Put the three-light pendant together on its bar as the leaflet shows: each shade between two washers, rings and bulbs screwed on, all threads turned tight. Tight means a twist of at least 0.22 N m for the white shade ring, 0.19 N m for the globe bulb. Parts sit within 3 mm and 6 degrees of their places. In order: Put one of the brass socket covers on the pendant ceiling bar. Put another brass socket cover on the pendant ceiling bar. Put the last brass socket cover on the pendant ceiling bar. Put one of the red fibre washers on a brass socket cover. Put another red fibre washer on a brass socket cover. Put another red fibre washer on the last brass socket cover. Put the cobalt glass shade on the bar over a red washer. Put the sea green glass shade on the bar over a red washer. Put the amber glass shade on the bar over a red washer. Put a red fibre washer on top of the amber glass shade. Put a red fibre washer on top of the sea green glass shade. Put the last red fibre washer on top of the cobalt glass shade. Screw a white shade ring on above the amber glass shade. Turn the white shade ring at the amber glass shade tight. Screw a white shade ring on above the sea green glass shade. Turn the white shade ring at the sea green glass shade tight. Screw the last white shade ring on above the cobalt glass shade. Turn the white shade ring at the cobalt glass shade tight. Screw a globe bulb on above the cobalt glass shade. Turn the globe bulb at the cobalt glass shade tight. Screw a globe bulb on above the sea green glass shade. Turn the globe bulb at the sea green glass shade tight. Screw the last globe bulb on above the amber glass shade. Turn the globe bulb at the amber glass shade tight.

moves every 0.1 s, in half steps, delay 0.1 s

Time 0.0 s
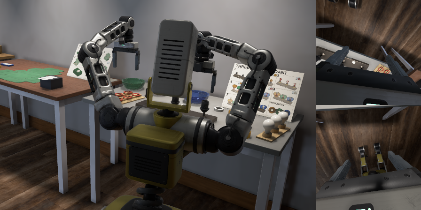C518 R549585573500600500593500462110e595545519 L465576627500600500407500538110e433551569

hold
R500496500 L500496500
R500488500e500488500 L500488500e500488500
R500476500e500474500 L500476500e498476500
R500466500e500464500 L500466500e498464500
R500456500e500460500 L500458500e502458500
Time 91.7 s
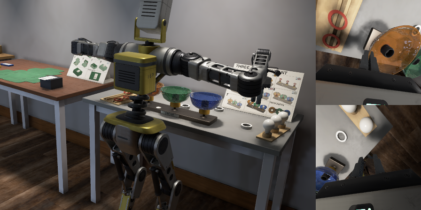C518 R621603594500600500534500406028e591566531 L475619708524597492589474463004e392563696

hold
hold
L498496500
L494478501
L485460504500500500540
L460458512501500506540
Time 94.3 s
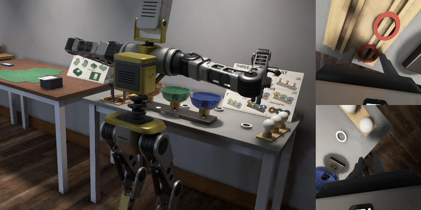C518 R621603594500600500534500406028e591566531 L447644716500600500593500462073e386561689

L500498500500500500477
hold
L500500500
hold
L500500500500500500491
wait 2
L500472500
L502442498
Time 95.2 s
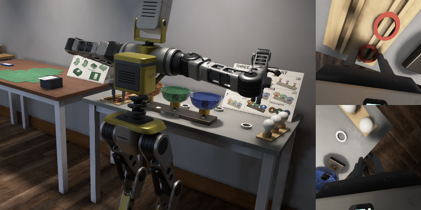C518 R621603594500600500534500406028e591566531 L447644717500600500593500462057e386561689

L509418495
L519404495
L532400491
L547406485
L564418481
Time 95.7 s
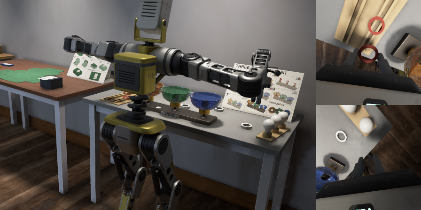C518 R621603594500600500534500406028e591566531 L449625716501600501593500462057e385558686

L576430477
L589448473e572516586
L598462470
L602476469
L602492467
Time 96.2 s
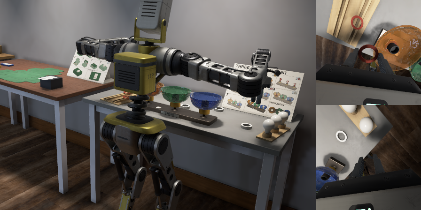C518 R621603594500600500534500406028e591566531 L469606709500600501593500462057e401562704

L596516470
L581540476500500500500
L549548485
L521542493
L504524499
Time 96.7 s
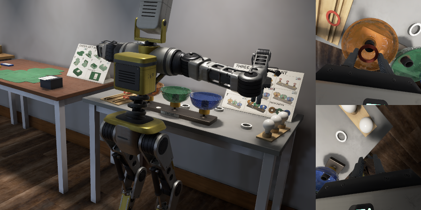C518 R621603594500600500534500406028e591566531 L493610702499600500593501462057e425568717

L500508500
hold
hold
L500516502
L500532502
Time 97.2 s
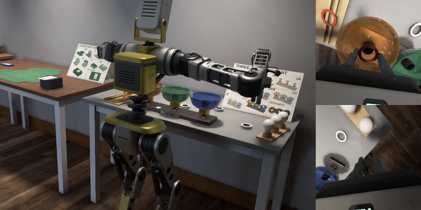C518 R621603594500600500534500406028e591566531 L495614701500600500593500462057e425570717

L500536502
L500530502
L500530500
L500532500
L500530500
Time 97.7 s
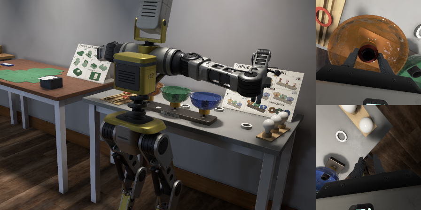C518 R621603594500600500534500406028e591566531 L495623702500600500593500462057e424573716

L500526500
L500514500
hold
L500500500
hold
L500500500500500500510
hold
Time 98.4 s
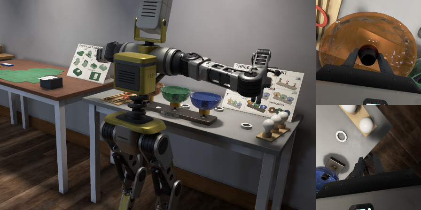C518 R621603594500600500534500406028e591566531 L495628702500600500593500462057e424575716

hold
hold
L500496500
L500472500
L500442502500500500506
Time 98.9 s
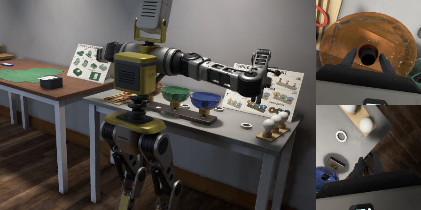C518 R621603594500600500534500406028e591566531 L494627702500600500593500462067e424575716

L491418509
L479408517e484454500
L456422536e453456487
L435446555
L421474567
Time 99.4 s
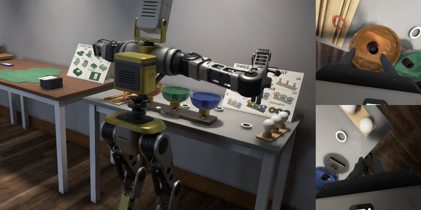C518 R621603594500600500534500406028e591566531 L488606708500600500593500462073e419566715

L416494570
L418516571
L423536565
L435562555
L449582543
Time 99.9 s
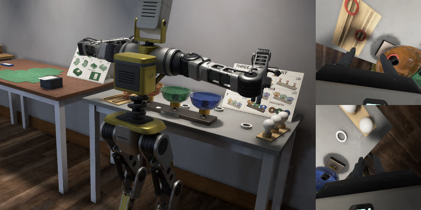C518 R621603594500600500534500406028e591566531 L468608724500600500593500462073e400564704

L465596529
L479598517
L491580509
L497554504
L500526500
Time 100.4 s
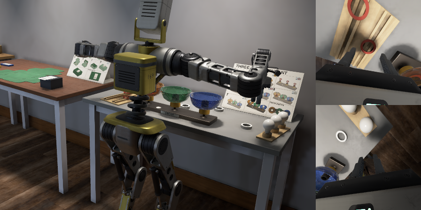C518 R621603594500600500534500406028e591566531 L459633732500600500593500462073e396566700

hold
hold
L500522500
L500544500
L500548500
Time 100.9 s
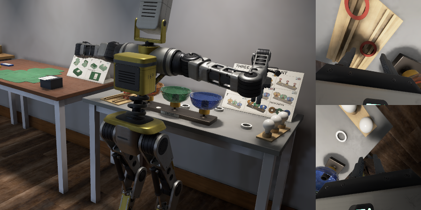C518 R621603594500600500534500406028e591566531 L459638732500600500593500462073e396567700

L500538500
L500522500
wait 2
L500498500500500500477
hold
L500500500
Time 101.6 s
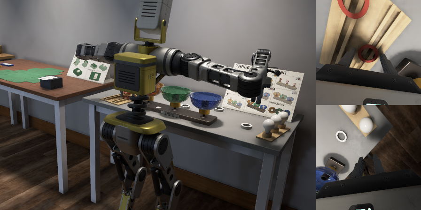C518 R621603594500600500534500406028e591566531 L459644732500600500593500462073e397570701

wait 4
L500500500500500500491
hold
hold
L500474500
L500444500
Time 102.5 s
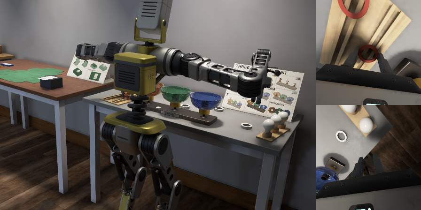C518 R621603594500600500534500406028e591566531 L459644732500600500593500462057e397570701

L502418498
L505404497
L511398494e499476504
L521400485
L537410471
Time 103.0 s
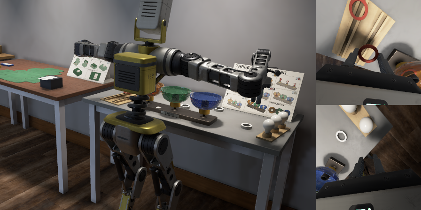C518 R621603594500600500534500406028e591566531 L460625731500600501593500462057e395564699

L553424459
L568444450
L577464443
L582482440
L584494438
